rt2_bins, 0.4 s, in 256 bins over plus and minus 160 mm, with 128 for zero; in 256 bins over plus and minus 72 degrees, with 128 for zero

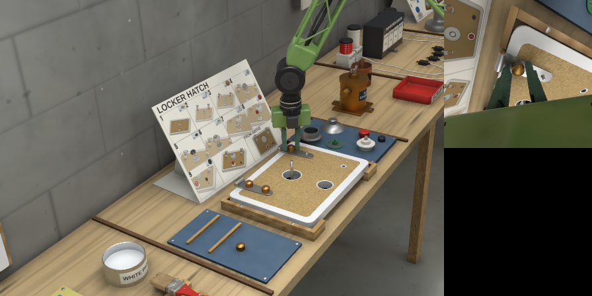R 739 -188 50, 1 0 -100, -99 10 -1, 28. Base. Camera 1112 1419 979, -9 -87 -48, -99 14 -7

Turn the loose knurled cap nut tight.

0 128 128 128 128 128 148 212 128 128 128
